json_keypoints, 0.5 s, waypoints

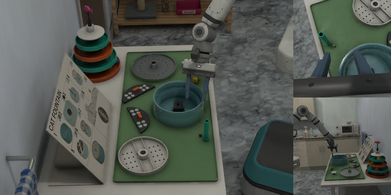R 368 553 137, -8 58 -81, 99 14 0, 48. Camera -81 1809 1241, 35 -69 -64, -91 -42 -5
{"arm": {"points": [377.6, 483.2, 234.5, 334.0, 548.1, 137.4, 401.2, 557.8, 137.4]}}

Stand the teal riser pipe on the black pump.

{"arm": {"points": [319.7, 495.6, 221.4, 284.1, 584.0, 140.9, 352.1, 585.1, 140.8]}}
